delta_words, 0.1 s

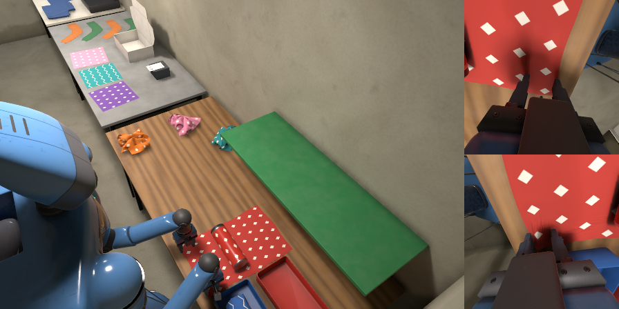R -59 1334 536, 0 100 0, 85 0 53, 38. L -175 1334 724, 0 100 0, -85 0 -52, 48. Base. Camera 1348, 1 72 70, 100 -2 0

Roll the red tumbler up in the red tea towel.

R right 4 down 1 away 3 close 8 L right 4 down 1 away 3 close 10 B500500500
